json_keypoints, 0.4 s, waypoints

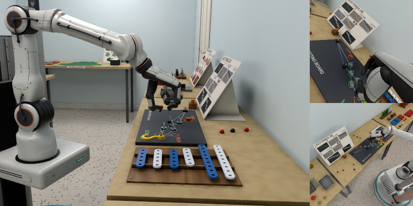R 539 195 80, 5 3 -100, 74 67 6, 8, tips 24 46 154, 25 88 157, 9 61 105, -14 57 94, -31 55 84. Base. Camera 937 -797 372, -40 89 -24, 91 41 1
{"arm": {"points": [533.3, 191.0, 199.5, 528.9, 185.8, 78.9, 549.3, 204.2, 80.5], "thumb": [24.5, 45.9, 154.4], "index": [24.8, 88.0, 156.8], "middle": [9.2, 61.4, 105.1], "ring": [-14.0, 57.2, 93.8], "little": [-30.6, 55.2, 84.5]}, "base": [0.0, 0.0, 0.000]}

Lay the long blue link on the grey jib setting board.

{"arm": {"points": [533.4, 190.6, 204.4, 528.2, 185.1, 83.8, 549.3, 204.1, 85.3], "thumb": [24.5, 44.9, 156.4], "index": [24.8, 90.0, 159.8], "middle": [9.2, 61.4, 107.1], "ring": [-14.2, 56.7, 93.6], "little": [-30.4, 55.3, 83.8]}, "base": [0.1, 0.0, 0.000]}
